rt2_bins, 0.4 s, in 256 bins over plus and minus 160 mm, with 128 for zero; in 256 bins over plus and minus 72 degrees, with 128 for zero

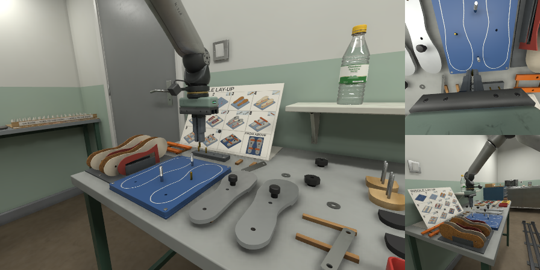R 607 -60 90, 1 0 -100, 0 100 0, 4. Base. Camera 171 -399 222, 78 59 -22, 60 -80 -3

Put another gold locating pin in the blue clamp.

0 47 110 128 128 128 128 254 128 128 128
